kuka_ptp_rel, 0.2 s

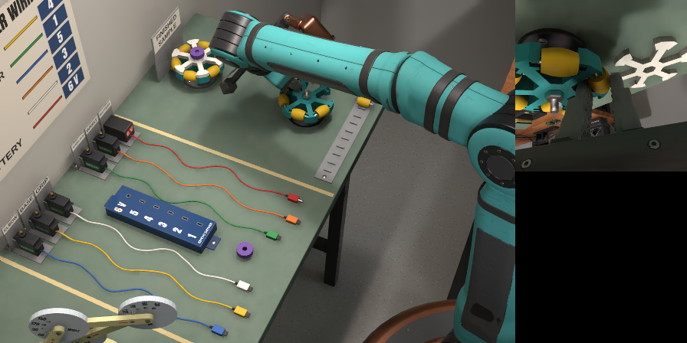R joints 3 1 107 -35 80 108, 628 -157 57, -12 -55 -82, 98 -22 0, 20. Camera -41 738 1164, 41 -47 -78, -78 -63 -2

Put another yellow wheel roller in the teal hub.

PTP_REL {A1 -0.01, A2 0.08, A3 -0.08, A4 0.05, A5 0.17, A6 0.19}
GRIP(34.7)
